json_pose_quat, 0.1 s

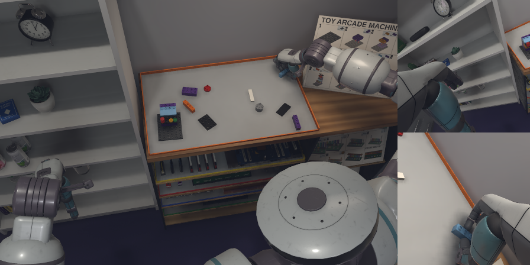R 807 -517 12, 6 -16 -98, 98 19 3, 9, tips 24 37 133, 26 79 135, 9 55 93. L 561 473 274, 0 0 -100, -100 0 0, 119, tips 21 14 152, 30 -130 154, 6 -130 154. Camera 28 340 1183, 49 -26 -83, -47 -88 0
{"right": {"position": [0.807, -0.517, 0.012], "rotation": [0.076, 0.635, 0.768, -0.043], "gripper": 0.009, "thumb": [0.024, 0.037, 0.133], "index": [0.026, 0.079, 0.135], "middle": [0.009, 0.055, 0.093]}, "left": {"position": [0.561, 0.473, 0.274], "rotation": [0.000, 0.707, -0.707, 0.000], "gripper": 0.119, "thumb": [0.021, 0.014, 0.152], "index": [0.030, -0.130, 0.154], "middle": [0.006, -0.130, 0.154]}}

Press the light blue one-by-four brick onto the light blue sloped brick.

{"right": {"gripper": 0.002, "thumb": [0.024, 0.042, 0.133], "index": [0.026, 0.074, 0.135], "middle": [0.009, 0.055, 0.092]}, "left": {"position": [0.561, 0.472, 0.274]}}
